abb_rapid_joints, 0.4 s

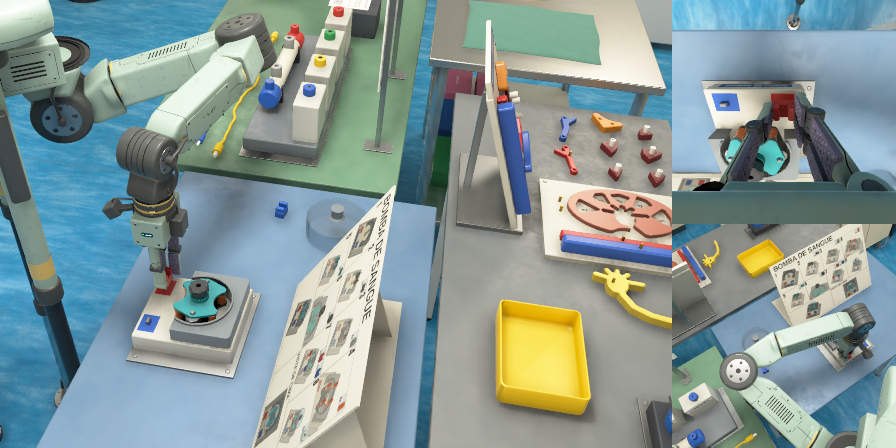R joints 16 107 80 127 70 87 76, 275 -366 78, 0 0 -100, 64 77 0, 25. Torso joints 616. Base. Camera 41 -1254 975, 41 63 -66, 86 -50 6
MoveAbsJ [15.5,107.3,79.8,127.1,70.2,87.3,75.8], vmax, fine, tool0;
g_MoveTo 25.3;
Set_torso [615.9];
Set_base [0.0,0.0,0.0];

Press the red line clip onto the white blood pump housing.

MoveAbsJ [15.8,106.3,82.1,127.9,72.4,85.9,75.3], vmax, fine, tool0;
g_MoveTo 0.0;
Set_base [0.0,-0.1,0.0];
